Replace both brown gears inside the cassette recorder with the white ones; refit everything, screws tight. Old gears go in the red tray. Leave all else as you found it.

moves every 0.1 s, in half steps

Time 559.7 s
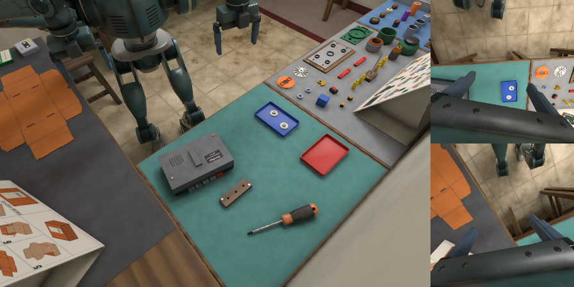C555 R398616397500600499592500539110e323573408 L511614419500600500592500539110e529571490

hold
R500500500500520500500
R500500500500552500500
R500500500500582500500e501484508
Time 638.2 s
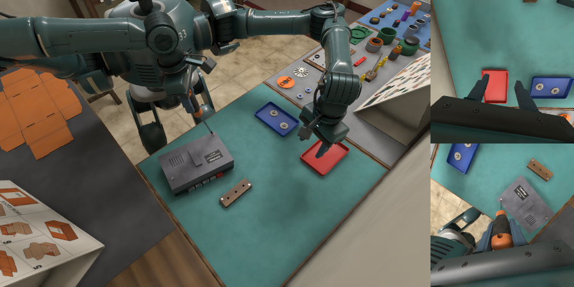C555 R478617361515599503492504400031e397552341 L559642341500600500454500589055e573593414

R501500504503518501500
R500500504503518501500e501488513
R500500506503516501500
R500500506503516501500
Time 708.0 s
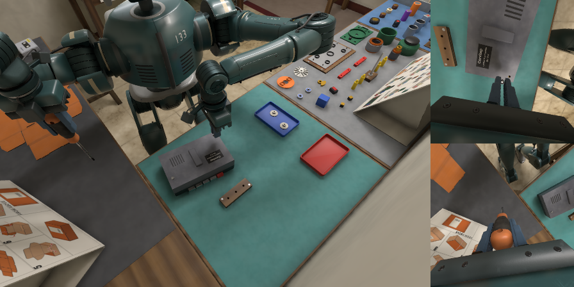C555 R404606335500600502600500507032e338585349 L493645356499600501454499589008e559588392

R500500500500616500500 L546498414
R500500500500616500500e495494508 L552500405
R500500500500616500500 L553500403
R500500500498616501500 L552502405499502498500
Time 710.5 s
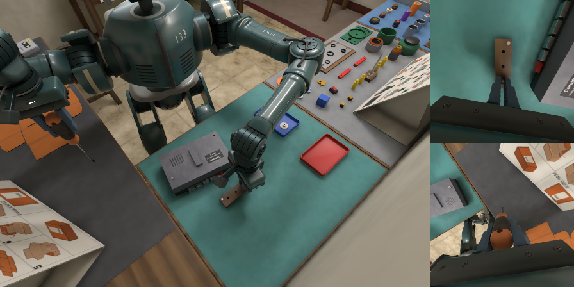C555 R404607335501600498404500473032e336581355 L512662322500600501455499589008e554600384

R500498500501608502500e501484508 L500494500
R500498500501568502500 L500492500
R500498500500528500500
hold
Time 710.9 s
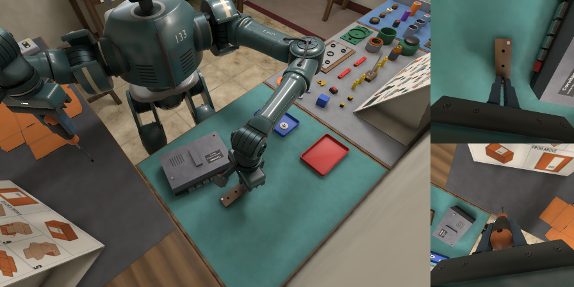C555 R404606335500600498401500514032e336579356 L512661322500600501455499589008e554599384

hold
L498504501
L498510501
L498514501
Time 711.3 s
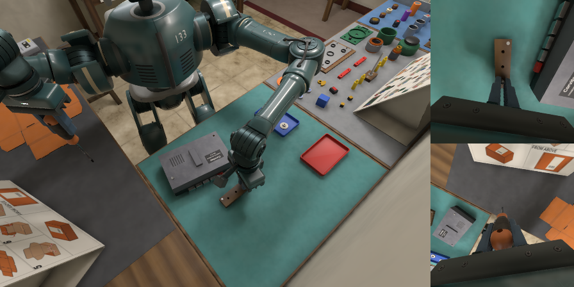C555 R404606335500600498401500514032e336579356 L512662323500600501455499589008e554600384

L500514500
L500510500
hold
hold
L500502500501500502510
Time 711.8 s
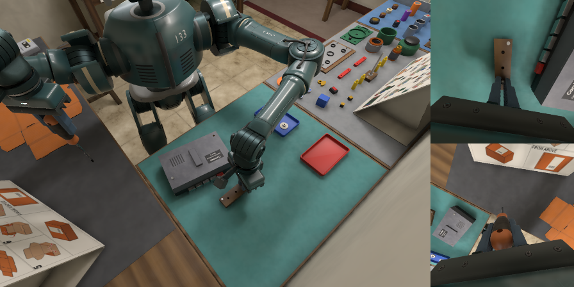C555 R404606335500600498401500514032e336579356 L512664323500600501455499589008e554600384

hold
hold
hold
hold
hold
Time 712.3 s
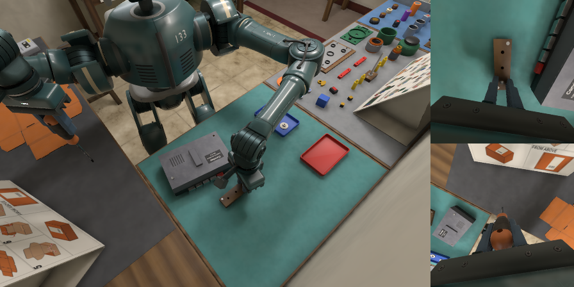C555 R404606335500600498401500514032e336579356 L512664323499600501455498589018e554601384

R500500500500540500500 L502476499
R504500499500574500500 L502448499
R524500495500566500500e518484487 L503424501
R550500491500538500500 L508424503
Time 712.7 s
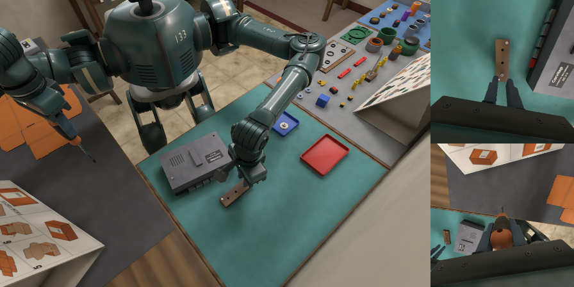C555 R407606334500600498413501550032e338577355 L512653323499600501455499589018e554597385

R582504484500532500500 L532440511
R600504481498536501500 L559464520
R610504479500538500500 L586480529
R612504479499538498500 L601488534
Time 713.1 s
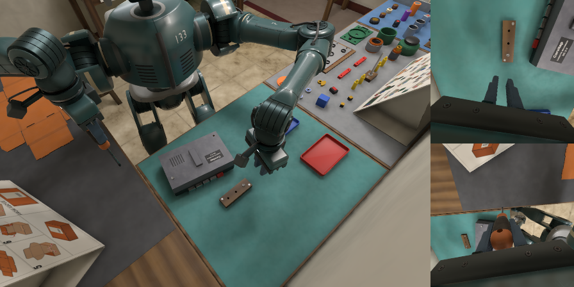C555 R428607330499600498429500570032e353565348 L526645327499600501455499589018e560593392

R611504477499538498500 L609490538
R612504479499538498500e605452479 L611490539
R610504479499538498500 L609490540
R604504480497536499500 L604490537
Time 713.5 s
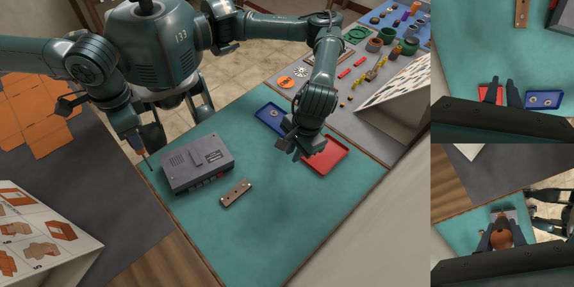C555 R451608326499600498451501587032e375555343 L549643336499600501455498589018e569594405

R585502482497530499500 L586492529e522496545
R560500488500520500500 L559494520
R529500493499510498500 L530496512501500497500
hold
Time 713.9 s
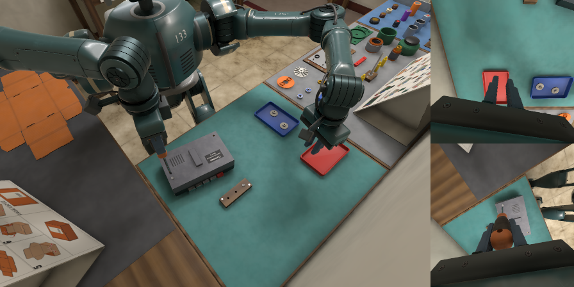C555 R462609324499600497462502593032e388553342 L560642340499600501455499589018e573594413

L500500500
hold
R500500500
R498510501503500501500
R497520503
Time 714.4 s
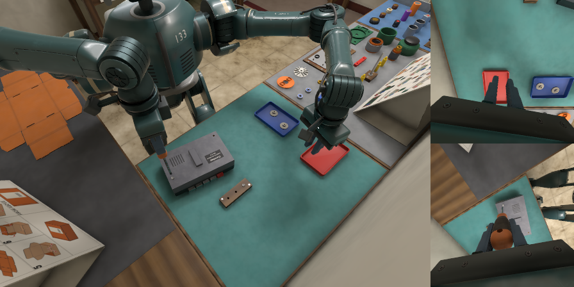C555 R462610324499600497462502593032e388553341 L560642340500600501455499589018e572594413

R497526503
R496524501
R498522501
R500520500500496500500
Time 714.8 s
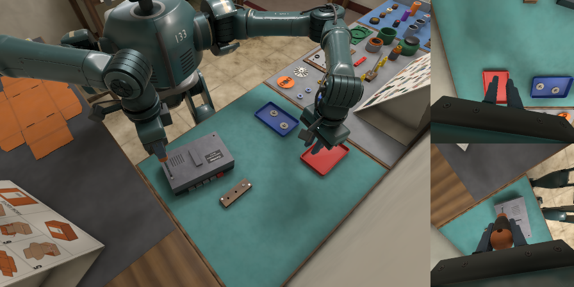C555 R461615324499600498462502593032e388554340 L559642340500600501455499589018e572594413

R500512500500466500500
R500508500500432500500
R499508498500404500500
R498502501500388500500
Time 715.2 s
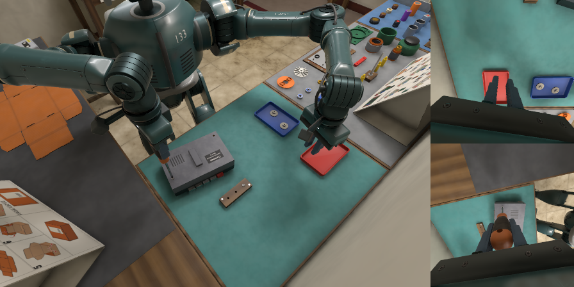C555 R461616325500600497428502570032e386558337 L559642340500600501455499589018e572594413

R496502500500382500500e491528482
R497502499500382500500
R497502499500382500500
R497502499500382500500
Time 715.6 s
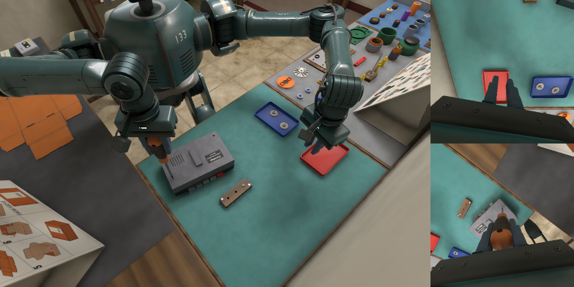C555 R461616325501600497400501494032e385564333 L559642340500600501455499589018e572594413

R497502499500380500500
R499502498498382501500e499524485
R499502496500382500500
R499502496500382500500
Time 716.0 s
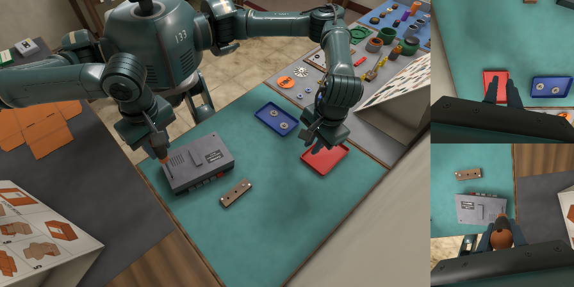C555 R461616325502600499438500421032e384570330 L559642340500600501455499589018e572594413

R499502496500382500500
R501502497500382500500e504522488
R501502497500382500500
R501502497499384498500
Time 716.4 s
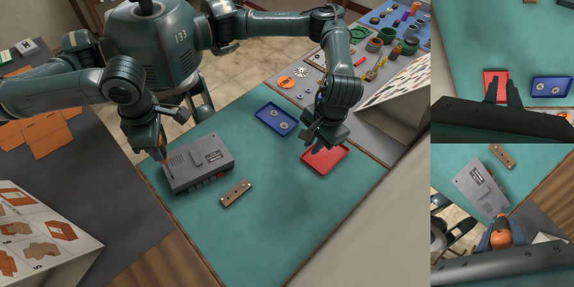C555 R461616324502600501517500402032e385575327 L559642340500600501455499589018e572594413

R501502497499382498500
R502502499500382500500e507520491
R502502499500382500500
R502502499500384500500e507512495
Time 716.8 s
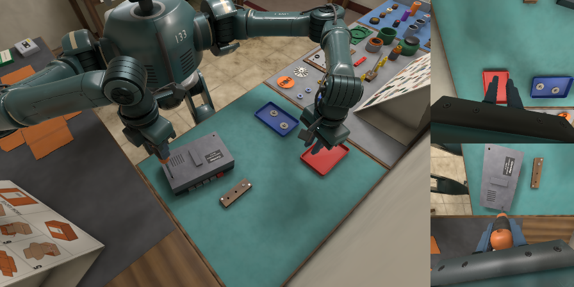C555 R461616324501600501585500447032e387579325 L559642340500600501455499589018e572594413

R502502499500382500500e504498500
R503502501500384500500
R503502501500384500500e505492502
R503502501500384500500
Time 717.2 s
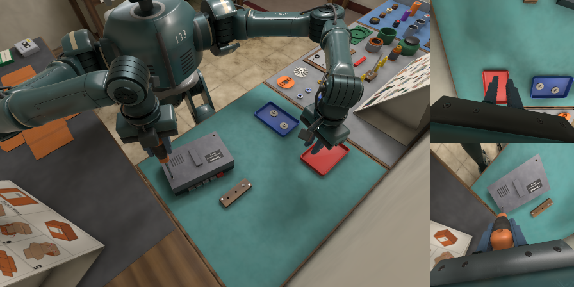C555 R461616324499600501596501528032e388579325 L559642340500600501455499589018e572594413

R503502501500394500500e504502499
R501502502500410500500
R501502502502446499500
R501502502502480499500
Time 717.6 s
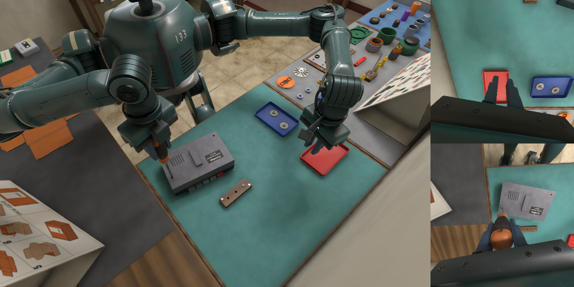C555 R462616325499600500562501578032e389580324 L559642340500600501455499589018e572594413

hold
hold
R500494500500500500500
R500488500501506502500e499478509
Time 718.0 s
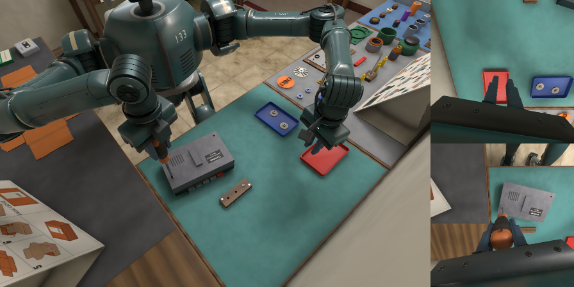C555 R462616325498600500561501579032e389580324 L559642340500600501455499589018e572594413

R500488500501536502500e497466514
R499492498500568500500e494470513
R499498498499594498500e491478510
R497500499500610500500
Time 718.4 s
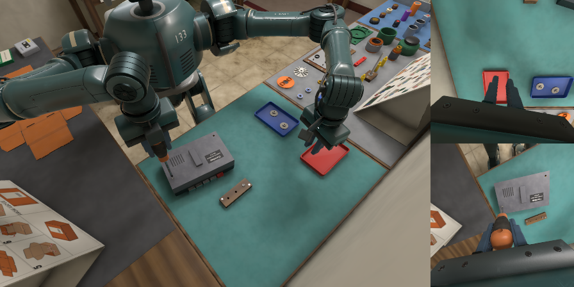C555 R461614324499600501592501538032e388575327 L559642340500600501455499589018e572594413

R498500501500616500500
R498498501500616500500e492476514
R497498499500618500500
R498498501500618500500
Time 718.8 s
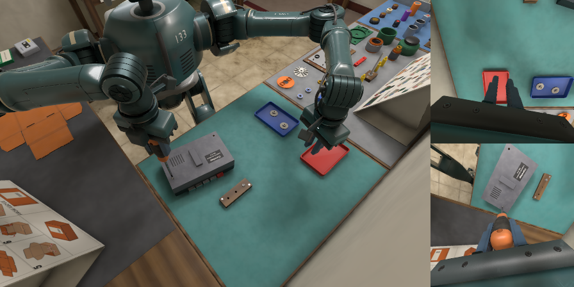C555 R461614324500600501590500457032e386570329 L559642340500600501455499589018e572594413

R498500501500616500500e493474515
R499500503501616502500
R499500503501618502500
R501500502498618501500
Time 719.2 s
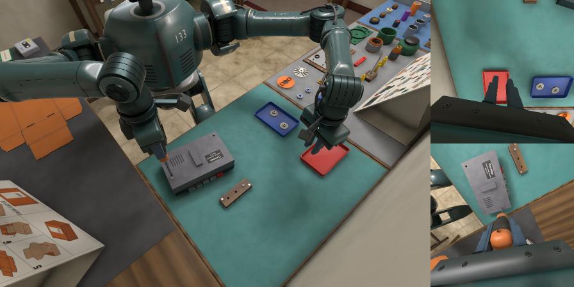C555 R461614324501600501528500404032e385565332 L559642340500600501455499589018e572594413

R500500500498616501500
R501498502500616500500
R499500503500616500500
R501500502500618500500e503468525
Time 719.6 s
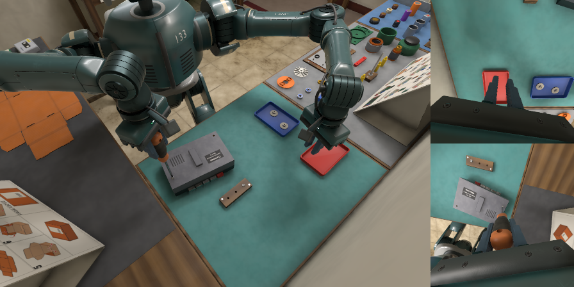C555 R461614325502600499448500415032e384561336 L559642340500600501455499589018e572594413

R501498502500618500500
R501498502500618500500
R501500502501616502500
R502500499501616502500e517464532
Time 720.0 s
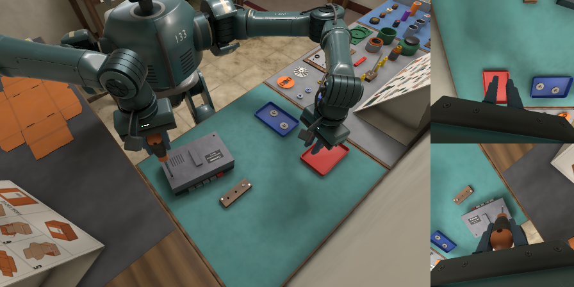C555 R461614325501600498402501482032e386554341 L559642340500600501455499589018e572594413

R502498499499616503500
R502498499498616501500e517472528
R502500499498606501500e507492508
R502502499500588500500
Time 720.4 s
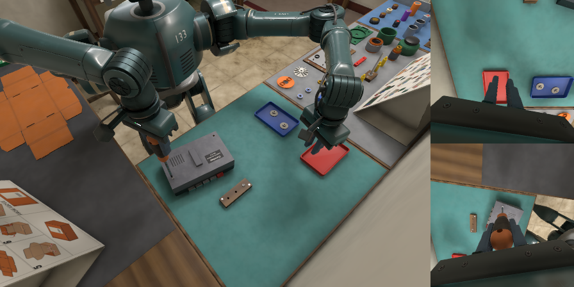C555 R461614324499600496417501556032e389549346 L559642340500600501455499589018e572594413

R502508499500554500500
R500512500500514500500
R498510501500468500500
R497504499500432500500
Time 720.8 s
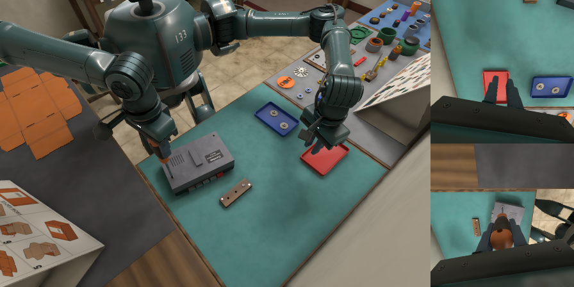C555 R461616324500600497417501556032e389549346 L559642340500600501455499589018e572594413

R497502499500406500500
R497502499500390500500
R497502499500384500500
R497502499500382500500
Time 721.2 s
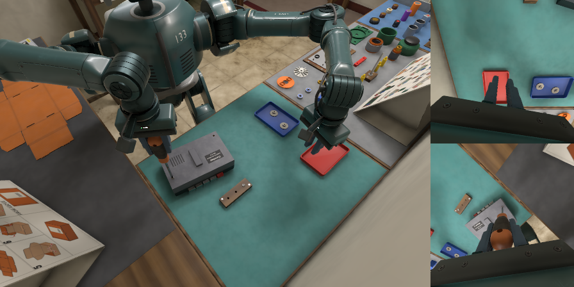C555 R461616325501600497402500482032e386556339 L559642340500600501455499589018e572594413

R497502499500382500500e488532475
R497502499500382500500
R497502499500382500500
R499502498500382500500e497530480
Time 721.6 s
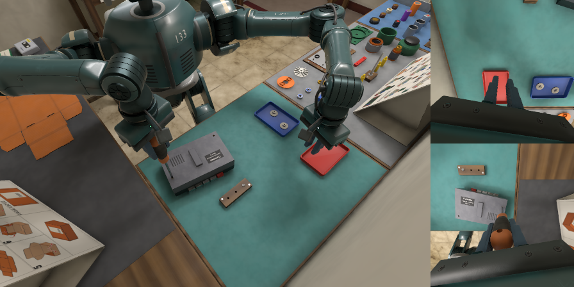C555 R461616325502600498447500415032e384562334 L559642340500600501455499589018e572594413

R499502498502384499500
R499502498500382500500e502518489
R499502498500382500500
R501502497500384500500
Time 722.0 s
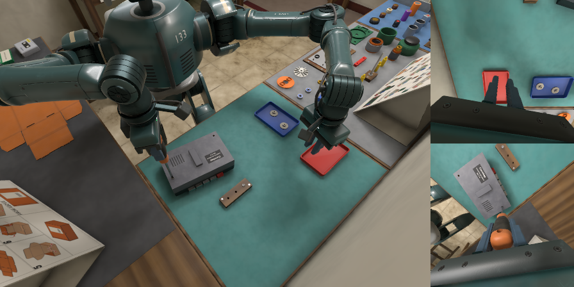C555 R461616324502600500528500404032e384567331 L559642340500600501455499589018e572594413

R501502497501384502500e507524485
R501502497500384500500
R502502499500384500500
R501502497500382500500e508522488
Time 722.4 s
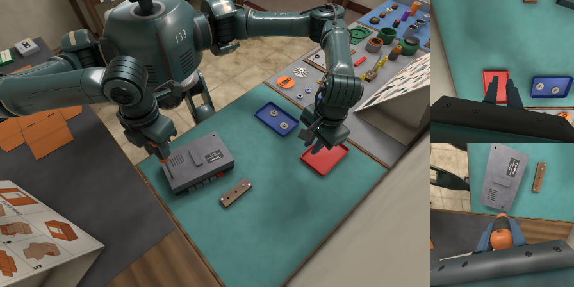C555 R461616324500600501590500456032e386573328 L559642340500600501455499589018e572594413

R502502499500380500500
R502502499500382500500
R503502501500384500500e512518491
R503502501500386500500
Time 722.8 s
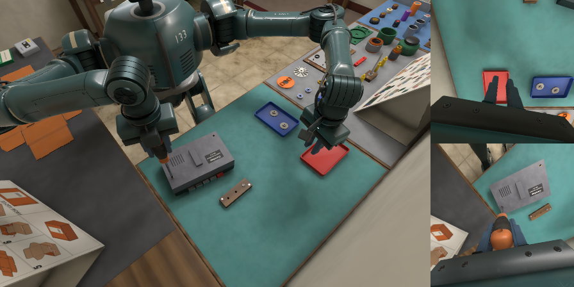C555 R461616324499600501593501537032e388577326 L559642340500600501455499589018e572594413

R503502501500394500500
R503502501500410500500
R500502500500446500500
hold
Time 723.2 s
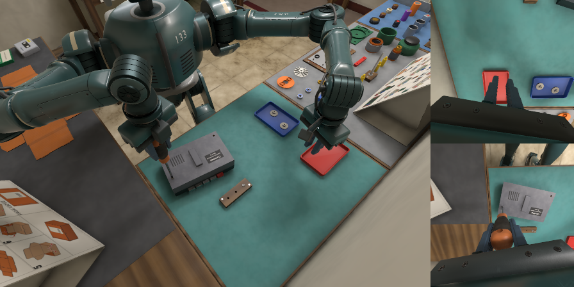C555 R462616324498600500561501579032e389580324 L559642340500600501455499589018e572594413

hold
hold
R500494500e501488504
R500488500500506500500e500480506
R500488500500534500500e495466515
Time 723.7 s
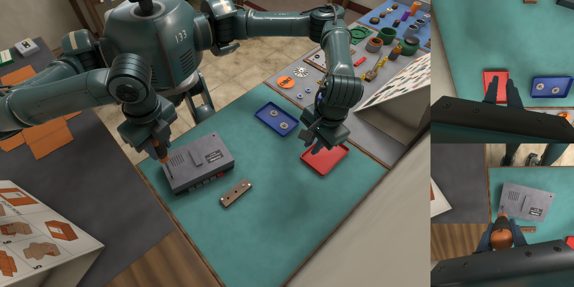C555 R462615324498600500562501578032e389578325 L559642340500600501455499589018e572594412

R500494500500568500500e493466515
R499496498500596500500
R497498499500610500500
R498500501500616500500e492476514
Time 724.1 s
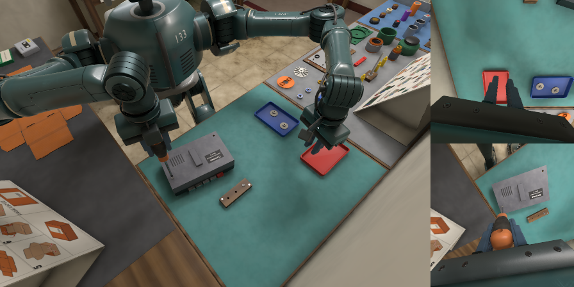C555 R461614324499600501596501528032e387573328 L559642340500600501455499589018e572594413

R498500501500616500500
R498498501500616500500
R498500501500616500500e493476515
R498500501501618502500
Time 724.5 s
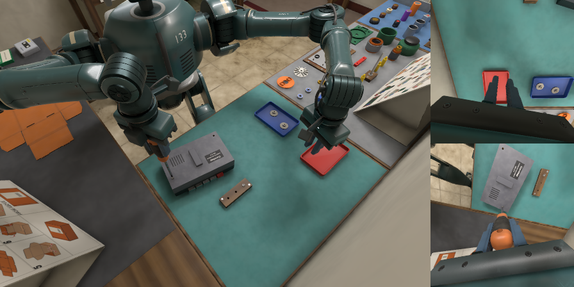C555 R461614324501600501586500448032e385568331 L559642340500600501455499589018e572594413

R498498501501618502500
R498498501500616500500
R499500503498618501500
R499500503498616501500
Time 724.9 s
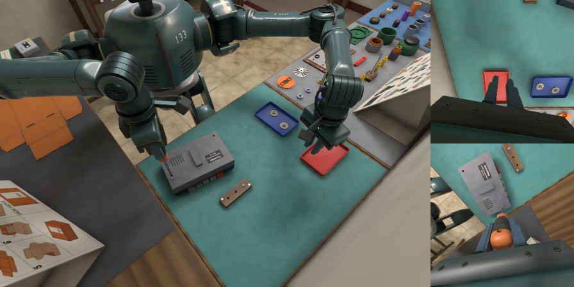C555 R460614324502600500519500402032e384563334 L559642340500600501455499589018e572594413

R501500502500618500500
R501500502500616500500e502468523
R501500502500616500500
R501498504500618500500
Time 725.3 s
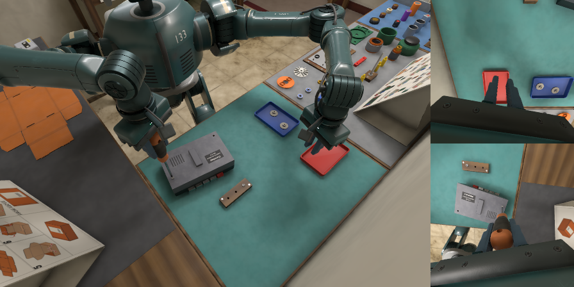C555 R461614324502600498439500421032e385557338 L559642340500600501455499589018e572594412

R501500502500616500500e511466530
R502500499501616502500
R503498501501618502500
R502498499498618501500
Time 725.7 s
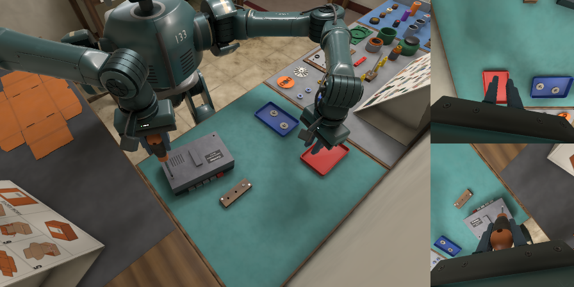C555 R461614325501600497400501492032e387551344 L559642340500600501455499589018e572594413

R502498499498616501500e511486513
R502500499500606500500e506500500
R501502497500588500500e502506493
R499508498500552500500
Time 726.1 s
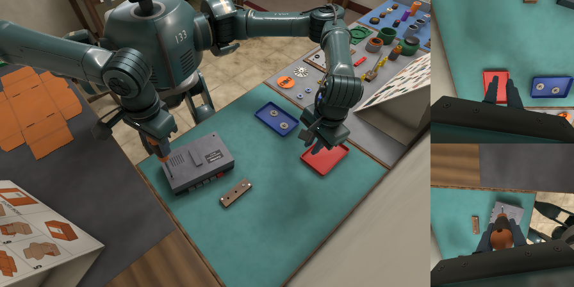C555 R461614324499600497422502562032e389549346 L559642340500600501455499589018e572594413

R500512500500514500500
R498512501500470500500
R498506501500432500500
R498502501500404500500
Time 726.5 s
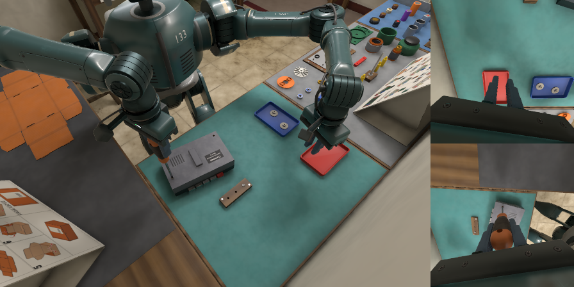C555 R461616324500600497414502550032e388551343 L559642340500600501455499589018e572594413

R497502499500388500500
R497502499500382500500
R497502499500382500500e489530476
R497502499500382500500
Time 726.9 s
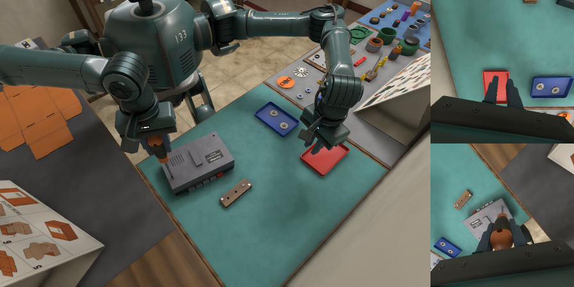C555 R461616325501600497404501472032e385558337 L559642340500600501455499589018e572594413

R497502499500382500500
R497502499500382500500
R499502496500382500500e497528480
R499502496500382500500
